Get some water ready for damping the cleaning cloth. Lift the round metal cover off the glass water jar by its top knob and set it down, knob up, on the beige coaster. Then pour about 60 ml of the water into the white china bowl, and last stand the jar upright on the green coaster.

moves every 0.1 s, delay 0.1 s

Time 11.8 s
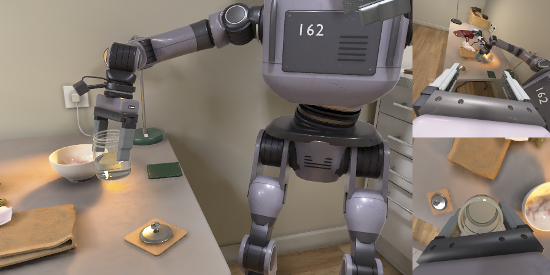C520 R448579444482596478422500563079e456532528 L570502425406533508503484599094e660545420

R500490500e501485501 L500491500e503489504
Re501494501 Le502496503
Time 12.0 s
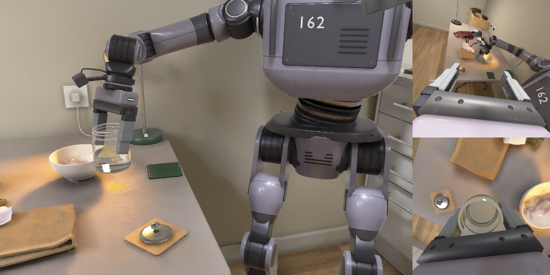C520 R448575444482596478422500563079e456528528 L570499425406533508503484599094e660541421

hold
hold
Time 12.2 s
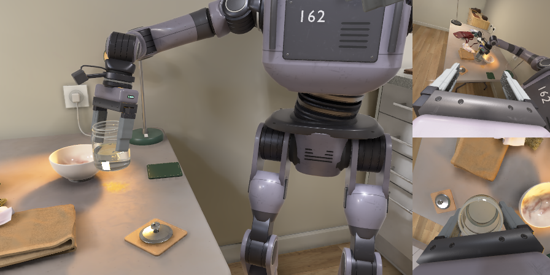C520 R448575444482596478422500563079e456526528 L570498425406533508503484599094e661540422

hold
R500497501
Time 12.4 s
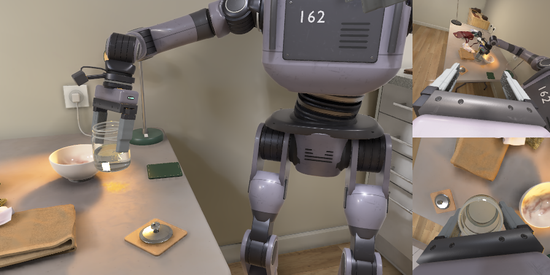C520 R448575444482596478422500563079e456527528 L570498425406533508503484599094e661541421

R496497505
R492498511501499500500
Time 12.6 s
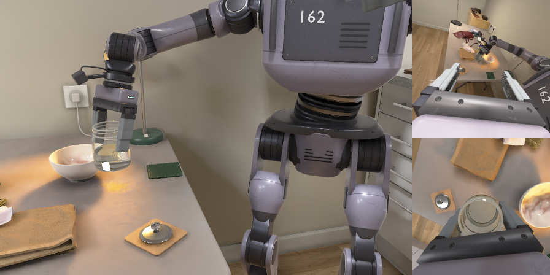C520 R448575444482596478422500563079e456526528 L570498425406533508503484599094e661541421

R487498519505497501500
R482497524508495502500
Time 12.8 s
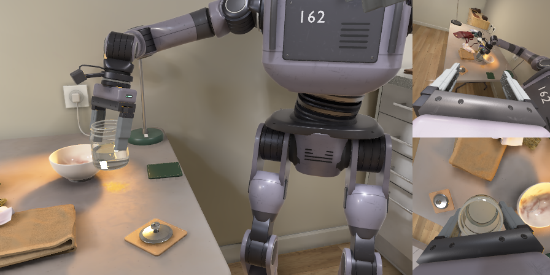C520 R447574447482596479422499562079e456525530 L570498425406533508503484599094e661541421

R479497528511493503500
R477498531514491503500
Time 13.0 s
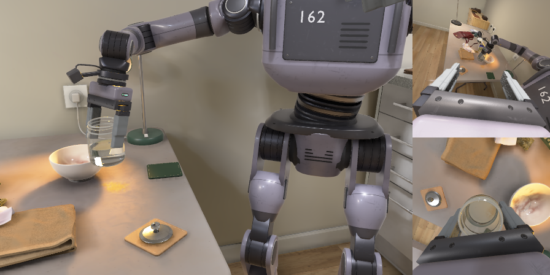C520 R443574452482597484420495559079e455522533 L570498425406533508503484599094e661541421

R477498531515490503500
R476498531515490504500
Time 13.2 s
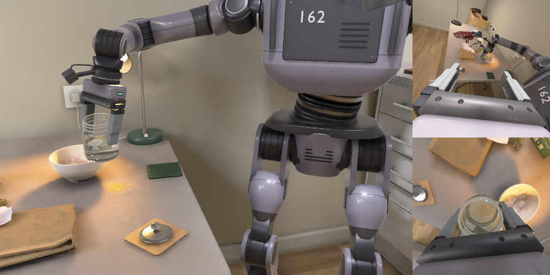C520 R438574458480598492416487553079e455520534 L570498425406533508503484599094e661541421

R476499532515490504500
R476499532515490504500
